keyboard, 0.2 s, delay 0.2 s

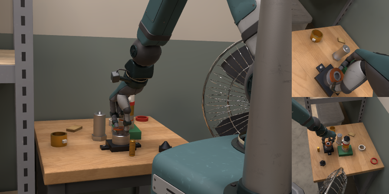R -59 272 968, 6 99 -10, -53 11 84, 27, tips 14 16 124, 15 71 125, 6 45 63. Camera 334, 1 19 98, 100 -5 0

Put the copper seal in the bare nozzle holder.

> d1 f5 j1 x15
